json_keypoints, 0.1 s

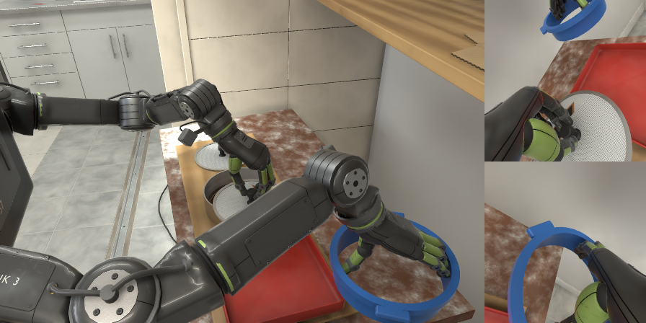R 697 -292 126, -5 1 -100, 98 -18 -5, 96, tips 14 -17 118, 21 130 107, 6 129 110, -12 129 105, -30 121 87. L 555 -21 121, 0 1 -100, -83 55 1, 14, tips 15 -33 124, 21 -62 126, 4 -62 126, -12 -56 122, -28 -59 109. Base. Camera 395 -652 612, 19 82 -54, 97 -26 -5
{"right": {"points": [702.8, -293.2, 246.1, 639.7, -282.3, 129.2, 753.7, -302.7, 123.3], "thumb": [13.5, -16.7, 118.1], "index": [21.5, 129.8, 106.8], "middle": [6.1, 128.7, 109.6], "ring": [-12.4, 129.3, 105.3], "little": [-29.9, 121.0, 87.2]}, "left": {"points": [555.8, -22.3, 240.8, 541.1, -11.1, 121.0, 569.8, -30.2, 120.7], "thumb": [15.4, -32.8, 124.1], "index": [21.0, -62.3, 125.5], "middle": [3.9, -62.2, 125.6], "ring": [-12.5, -56.0, 121.8], "little": [-27.8, -58.5, 109.3]}, "base": [0.0, 0.0, 0.000]}

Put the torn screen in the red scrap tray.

{"right": {"points": [702.6, -293.2, 246.5, 639.5, -282.2, 129.6, 753.6, -302.7, 123.7], "thumb": [26.5, -56.6, 79.1], "index": [21.4, 129.6, 106.9], "middle": [6.3, 146.8, 95.6], "ring": [-16.1, 139.5, 97.2], "little": [-36.7, 128.1, 79.2]}, "left": {"points": [555.7, -75.8, 238.6, 548.7, -68.5, 118.6, 564.6, -80.8, 118.6], "thumb": [16.2, -45.1, 120.4], "index": [20.5, -56.0, 124.1], "middle": [3.9, -57.6, 123.5], "ring": [-12.5, -55.9, 121.8], "little": [-27.7, -58.8, 109.3]}, "base": [0.1, 0.0, 0.000]}
